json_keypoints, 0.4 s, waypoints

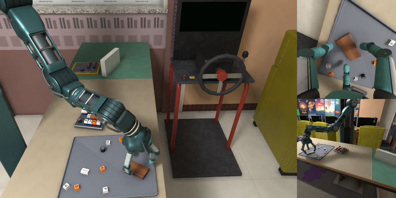R 231 -520 846, 0 0 -100, -80 60 0, 80, tips 0 -48 152, 42 24 153, -42 24 152. Base. Camera -61 -949 1495, 50 64 -58, 79 -62 1
{"arm": {"points": [230.9, -519.9, 965.8, 271.3, -549.8, 845.9, 191.2, -489.8, 845.7], "thumb": [0.0, -48.4, 152.0], "index": [41.8, 24.2, 152.6], "middle": [-41.7, 24.1, 152.4]}, "base": [0.0, 0.0, 0.000]}

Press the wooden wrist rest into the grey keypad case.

{"arm": {"points": [230.8, -519.4, 963.7, 271.2, -549.5, 843.9, 191.2, -489.5, 843.6], "thumb": [0.0, -49.1, 152.4], "index": [42.0, 23.6, 152.3], "middle": [-41.8, 24.5, 152.1]}, "base": [-0.1, 0.1, 0.000]}
